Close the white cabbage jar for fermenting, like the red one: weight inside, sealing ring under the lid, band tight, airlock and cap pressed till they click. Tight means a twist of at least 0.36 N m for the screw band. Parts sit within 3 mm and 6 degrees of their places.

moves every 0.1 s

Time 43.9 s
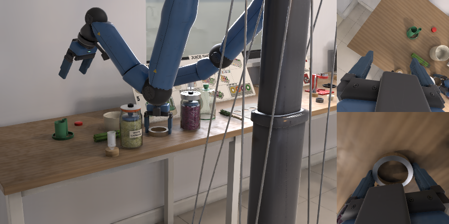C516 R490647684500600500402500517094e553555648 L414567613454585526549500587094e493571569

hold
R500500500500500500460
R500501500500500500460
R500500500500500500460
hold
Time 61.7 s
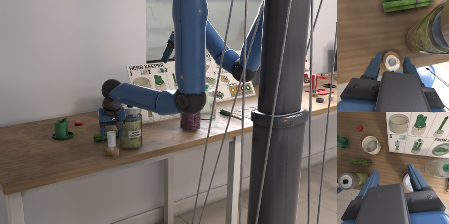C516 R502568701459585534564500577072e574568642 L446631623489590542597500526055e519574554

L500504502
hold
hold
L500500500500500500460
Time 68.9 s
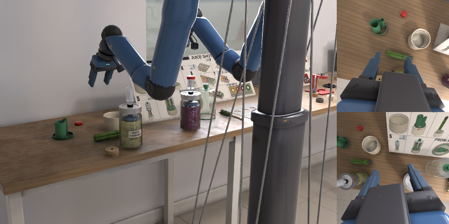C516 R502568701459585534564500577072e575568642 L430585655468587538576500565060e495570579

B507516487
B512527478
B517537470
B522546463
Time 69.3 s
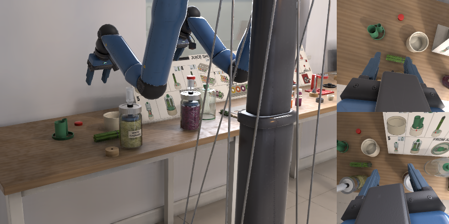C516 R500567703461585536569501573072e567568639 L425584662470587540580500560060e484570581

B525552458
L498502501500500500500 B528555454
L500500501 B528556452
B528556452
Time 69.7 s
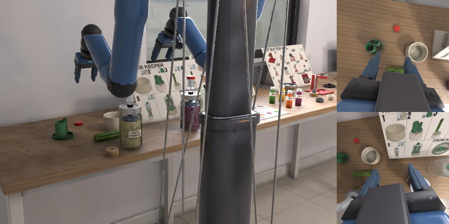C516 R491568708467585541578500562072e550568635 L411585677476587544588500548060e460570589

B526553455
B524548459
B520542465
B515533473
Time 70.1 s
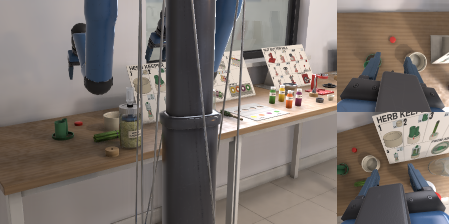C516 R484568714472585545585500552072e534568634 L402585693482587546593500537060e439570599

B510523481
L504498499 B505511490
hold
hold
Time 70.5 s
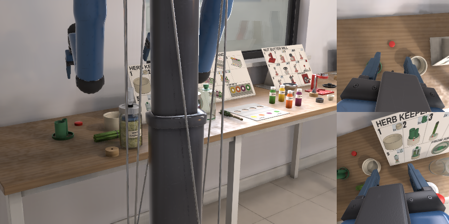C516 R483568715474585546587500549072e530568634 L399585698484587547594500533060e434570603

hold
hold
hold
hold
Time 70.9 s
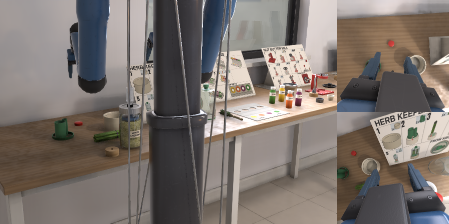C516 R484568715474585546587500549072e530568634 L400585697483587547594500533060e434570603

hold
hold
hold
L501501500
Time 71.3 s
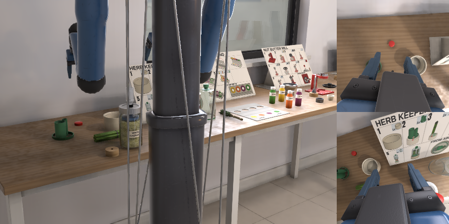C516 R484568715474585546587500549072e530568634 L400585697483587547594500533060e434570602

L498512504501499500500
L496526509
L495539514502498501500
L495548517503498501500
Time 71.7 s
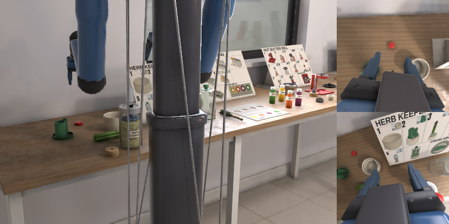C516 R484568715474585546587500549072e530568634 L399595701482586548594500535060e434570601

L496553518503498501500
L496554518503497502500
L495553519503497502500
L495550518503497501500
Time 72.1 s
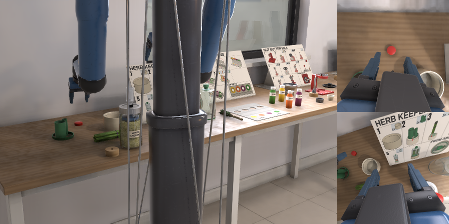C516 R484568715474585546587500549072e530568634 L396619710478584551592500539060e434570604

L496542514
L497531511502499501500
L499516506
L500505501
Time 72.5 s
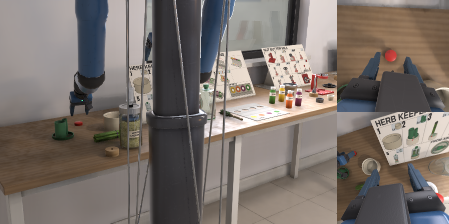C516 R484568715474585546587500549072e530568634 L395633715476582552591500541060e433567609

hold
hold
L500499500
hold
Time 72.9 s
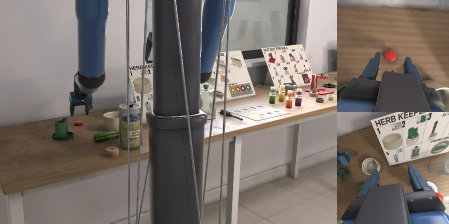C516 R484568715474585546587500549072e530568634 L395633714476582552591500541060e433568609

hold
L499499500
hold
L500499500
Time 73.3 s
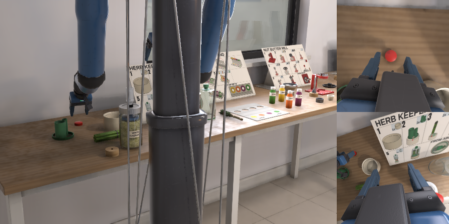C516 R484568715474585546587500549072e530568634 L395633714476582552591500541060e433567609

hold
hold
L499504501
L498509501
L497510501
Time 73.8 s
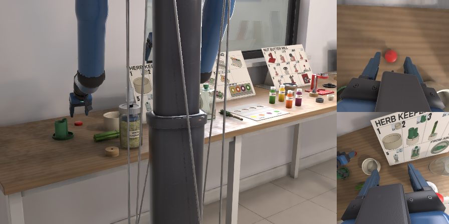C516 R484568715474585546587500549072e530568634 L394635715476582552591500541060e432567610

L497510503
L496516507
L495522510
L496518509
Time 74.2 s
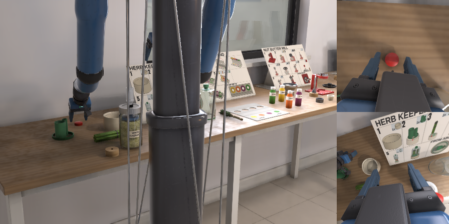C516 R484568715474585546587500549072e530568634 L392642718476582552591500541060e430564617

L498511506
L499505502
L500500500
hold
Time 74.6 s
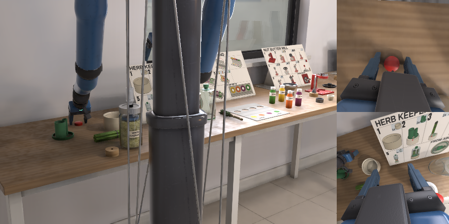C516 R484568715474585546587500549072e530568634 L392645719476582552591500541060e428561621

L501500499500500500460
L500500500500500500460
L500500500500500500460
L500500500
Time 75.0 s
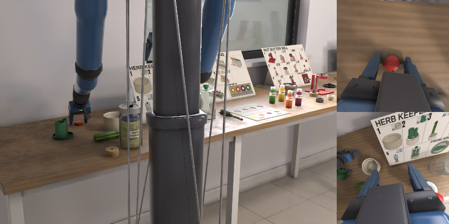C516 R484568715474585546587500549072e530568634 L392645719476582552591500541054e428561621

L500500500500500500460
L500500500500500500460
hold
hold
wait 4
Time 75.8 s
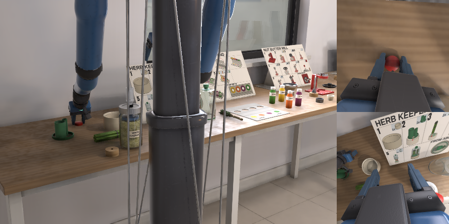C516 R484568715474585546587500549072e530568634 L392646719476582552591500541038e428561621

L500500499
hold
hold
L505487496500502499500
L510474490499506499500
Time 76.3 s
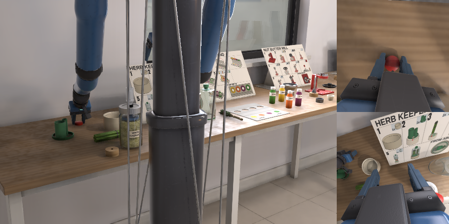C516 R484568715474585546587500549072e530568634 L393644718477582552592500540038e429563618

L518466482498510500500
L525463476498513500500
L531461471498515500500
L534460468498517499500
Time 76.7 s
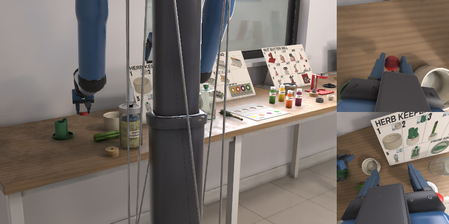C516 R484568715474585546587500549072e530568634 L403628708487584553597501523038e435570602

L536461467498518499500
L536462466499519499500
L536462465499520499500
L537462464499520500500
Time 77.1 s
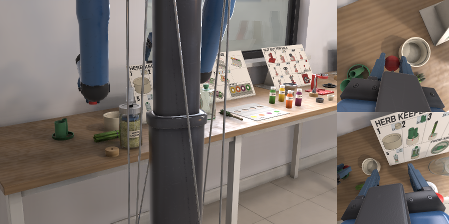C516 R484568715474585546587500549072e530568634 L418611693503585553600500495037e440574587

L538463464500521500500
L539464464500522499500
L539465463500523499500
L539466462500523499500
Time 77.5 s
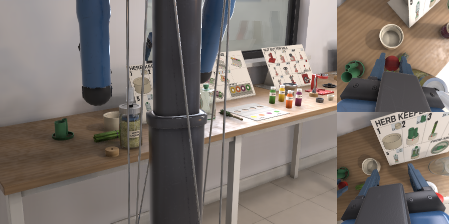C516 R484568715474585546587500549072e530568634 L435595677519585550593501463038e443574576

L540467461500524498500
L541468460501526498500
L542471459501527498500
L543476457501529498500
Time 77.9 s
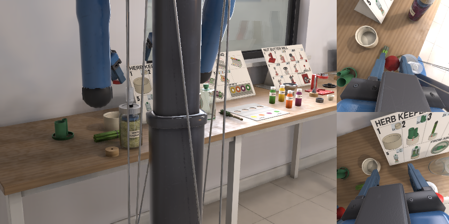C516 R484568715474585546587500549072e530568634 L453581660537584540573500432038e445574570

L536488464502526498500
L526504474501520498500
L514508485501512498500
L505504495
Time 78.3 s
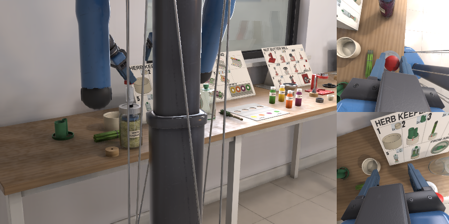C516 R484568715474585546587500549072e530568634 L465580648550582529550500413038e445574563

hold
L500500500
hold
L501502501
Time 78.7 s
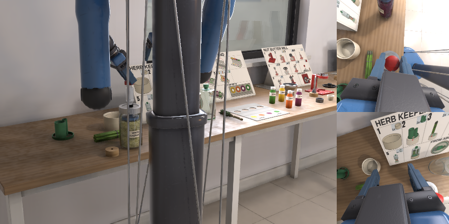C516 R484568715474585546587500549072e530568634 L465581648550582529549500413038e445574563

L501506502499500501500
L501508502
L500509501
L499510500
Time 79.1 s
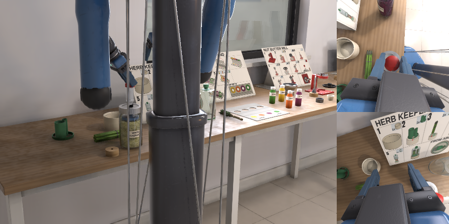C516 R484568715474585546587500549072e530568634 L465584649549582528549500413038e445573562

L499510500
L500509500
L500509499
L500510499
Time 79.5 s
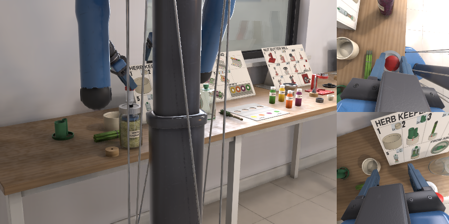C516 R484567715474585546587500549072e530567634 L465587649550582529549501413038e445573560

L500509500
L500506500
L500501500498500500515
L500500499
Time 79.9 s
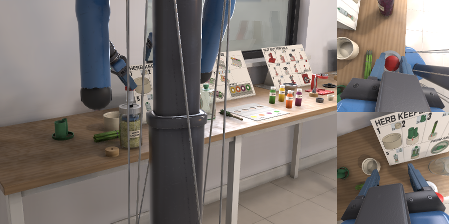C516 R484568715474585546587500549072e530568633 L465587649550582529549500413038e445573561

hold
hold
hold
hold
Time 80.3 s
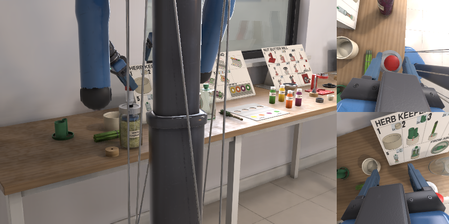C516 R484568715474585546587500549072e530568634 L465587648550582528550500413053e445573561

hold
hold
hold
L501491503
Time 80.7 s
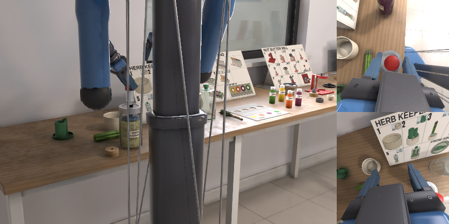C516 R484568715474585546587500549072e530568634 L465586649550582528550499413053e445573561

L502482508501501499500
L503478522502501496500
L504476534503501493500
L501471539504500491500
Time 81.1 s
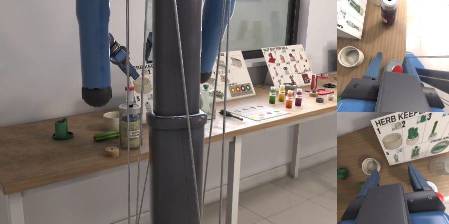C516 R484568715474585546587500549072e530568634 L466576659556577530548499412053e444574573

L497466535505500490500
L490464518506499491500
L485466499505498492500
L487477485504499493500
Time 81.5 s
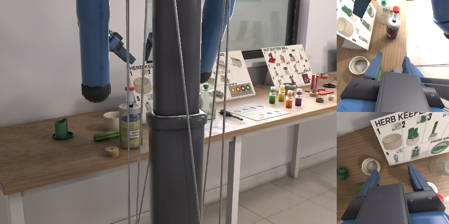C516 R484568715474585546587500549072e530568634 L461561665565567537550499413053e441574585

L492490480504500495500
L498497486
hold
hold
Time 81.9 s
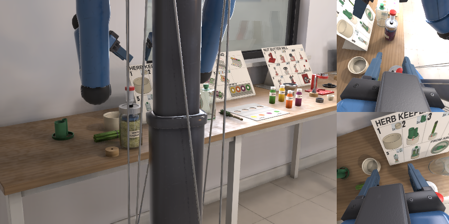C516 R484568715474585546587500549072e530568634 L460560660567564538550500413053e442574580

L500501501
hold
hold
hold
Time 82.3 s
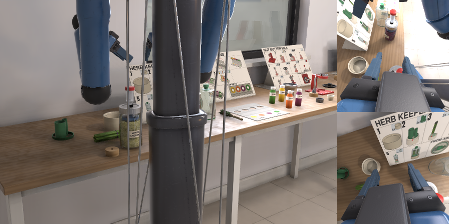C516 R484568715474585546587500549072e530568634 L460560660567564538550500413053e442574580

hold
hold
hold
hold
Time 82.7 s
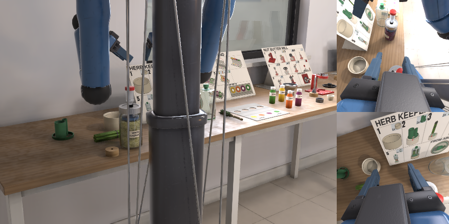C516 R484568715474585546587500549072e530568634 L460560660567564538550500413053e442574580

hold
hold
hold
hold
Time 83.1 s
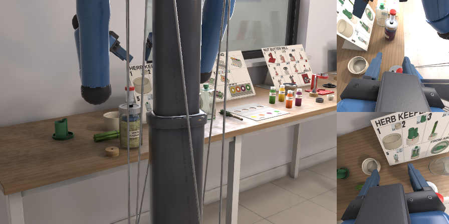C516 R484568715474585546587500549072e530568634 L460560660567564538550500413053e442574580

done
